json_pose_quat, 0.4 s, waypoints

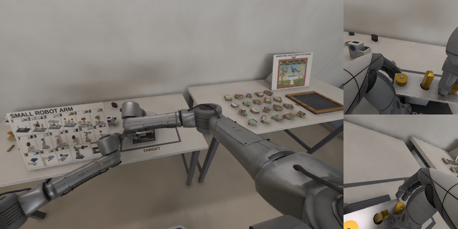R 685 9 74, 0 0 -100, 66 -75 0, 39, tips 14 22 134, 26 76 136, 7 79 136, -11 43 68. L 681 100 31, 26 -63 -73, -94 -34 -4, 58, tips 13 -16 134, 25 -90 135, 7 -90 135, -11 -44 70. Base. Camera 136 -16 637, 74 -15 -66, -20 -98 0
{"right": {"position": [0.685, 0.009, 0.074], "rotation": [0.001, 0.935, 0.354, 0.002], "gripper": 0.039, "thumb": [0.014, 0.022, 0.134], "index": [0.026, 0.076, 0.136], "middle": [0.007, 0.079, 0.136], "ring": [-0.011, 0.043, 0.068]}, "left": {"position": [0.681, 0.100, 0.031], "rotation": [0.192, 0.758, -0.541, 0.310], "gripper": 0.058, "thumb": [0.013, -0.016, 0.134], "index": [0.025, -0.090, 0.135], "middle": [0.007, -0.090, 0.135], "ring": [-0.011, -0.044, 0.070]}, "base": [0.000, 0.000, 0.000]}

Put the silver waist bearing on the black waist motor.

{"right": {"position": [0.685, 0.008, 0.080], "rotation": [0.001, 0.935, 0.354, 0.001], "gripper": 0.038, "thumb": [0.014, 0.023, 0.134], "index": [0.025, 0.078, 0.135], "middle": [0.007, 0.078, 0.136], "ring": [-0.011, 0.043, 0.071]}, "left": {"position": [0.681, 0.101, 0.021], "rotation": [0.186, 0.759, -0.543, 0.308], "gripper": 0.062, "thumb": [0.012, -0.012, 0.134], "middle": [0.007, -0.091, 0.135], "ring": [-0.011, -0.044, 0.069]}, "base": [0.000, 0.000, 0.001]}
